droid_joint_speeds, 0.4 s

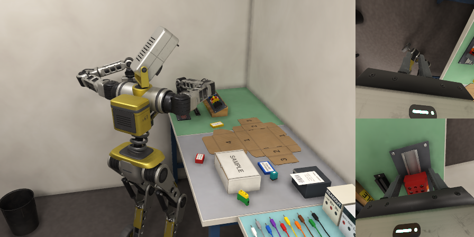R joints 87 3 -98 68 -90 81 26, 485 33 32, 1 0 -100, -64 77 0, 69. L joints 89 79 -71 130 102 -104 -95, 309 303 174, 0 0 -100, 55 -84 0, 21. Torso joints 400. Base. Camera -1124 -938 896, 76 48 -44, 52 -86 -4

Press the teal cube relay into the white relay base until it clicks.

[0.27, 0.03, 0.09, 0.07, 0.20, 0.19, 0.01, 0.38, -0.01, 0.00, -0.01, 0.00, -0.01, 0.01, 0.00, 0.81, 0.003, 0.000, 0.000, 0.000]
